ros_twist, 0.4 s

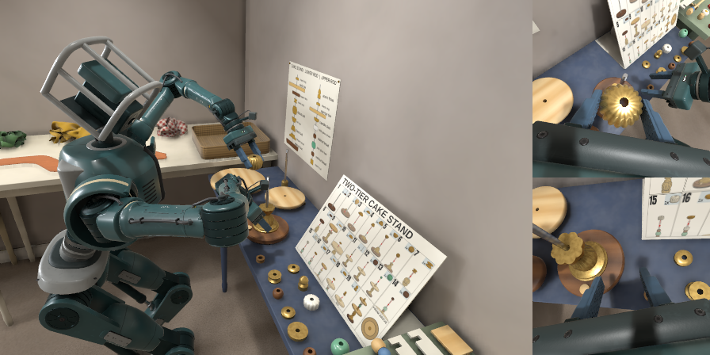R 463 -69 109, 55 21 -81, 34 -94 -1, 54. L 466 79 261, 42 -50 -75, -76 -65 1, 57. Base. Camera 230 -950 735, 24 86 -45, 97 -24 4

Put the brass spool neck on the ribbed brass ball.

right_twist: {linear: {x: -0.016, y: -0.200, z: -0.045}, angular: {x: -0.06, y: 0.24, z: -0.32}}
right_gripper: {position: 0.054}
left_twist: {linear: {x: 0.000, y: 0.000, z: 0.000}, angular: {x: 0.00, y: 0.00, z: 0.00}}
left_gripper: {position: 0.044}
cmd_vel: {linear: {x: 0.000, y: 0.000}, angular: {z: 0.000}}
